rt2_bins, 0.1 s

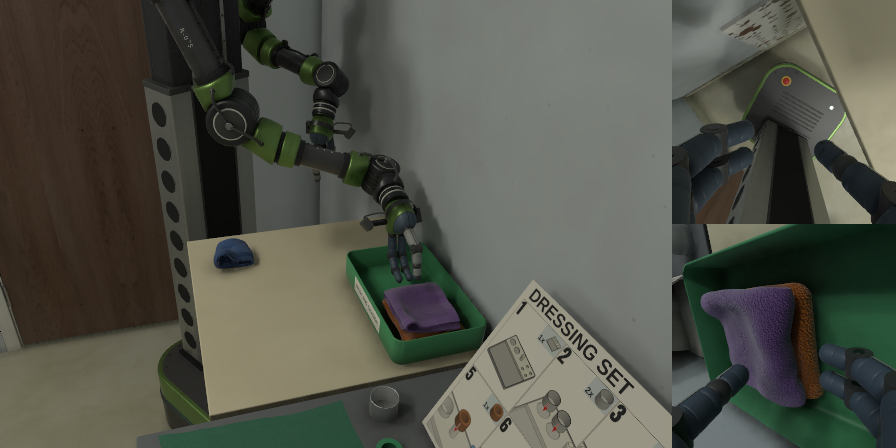R 588 -15 897, 53 -32 -79, -67 40 -62, 54, tips 0 -36 146, 12 35 147, -12 35 147. L 173 158 936, -1 0 -100, 42 -91 0, 46, tips 0 32 146, 12 -31 146, -12 -31 147. Base. Camera 1097 -832 1564, -57 65 -50, 74 67 2

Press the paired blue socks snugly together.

0 123 131 141 133 137 128 144 128 128 128 128 128 128 128 128 128 128 128 128 128 128 128 161 128 128 128 128 128 128 128 128 128 128 128 128
